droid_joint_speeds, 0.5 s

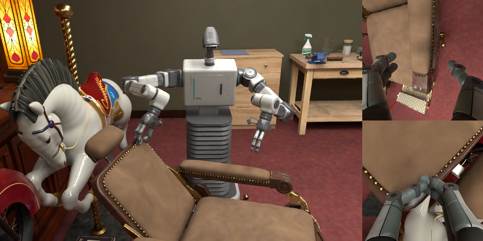R joints 109 44 -86 74 -123 87 -110, 768 -360 992, 44 -42 -80, 59 -53 60, 0, tips 0 1 141, 12 2 146, -12 4 145. L joints 65 36 -39 102 62 -93 24, 705 207 923, 31 -30 -90, -87 29 -40, 101, tips 0 60 146, 12 -59 147, -12 -59 147. Torso joints 173. Camera 2112 -99 1648, -93 -4 -38, -3 100 -3

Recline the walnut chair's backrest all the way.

[-0.01, 0.02, 0.00, 0.01, 0.01, -0.02, 0.00, 1.00, 0.000, -0.009, 0.004, 0.000, 0.006, 0.003, 0.000, 0.008, 0.004, 0.00, 0.00, 0.00, 0.00, 0.00, 0.00, 0.00, 0.20, 0.000, 0.000, 0.000, 0.000, 0.000, 0.000, 0.000, 0.000, 0.000, 0.000]
